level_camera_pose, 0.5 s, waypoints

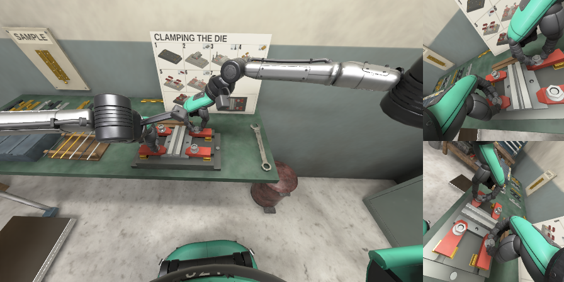R -47 344 353, 0 100 0, -99 0 14, 13, tips 15 33 124, 24 59 125, 7 61 125, -10 40 61, -21 40 55. L -173 344 270, -1 100 -1, 34 0 -94, 13, tips 16 -34 124, 24 -63 125, 6 -62 125, -10 -40 62, -21 -39 56. Base. Camera 427, 1 76 65, 100 -1 0
R488586338500600500401500514013t500500500i500500500m500500500r500500500l500500500 L457586318499600499534500406013t500500500i500500500m500500500r500500500l500500500 B500500500

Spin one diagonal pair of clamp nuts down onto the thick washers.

R488586338500600500439500579000t501506498i499497499m499498499r500501497l500501497 L457586318499600500459500409000t500487496i499508498m500504498r500499496l500499496
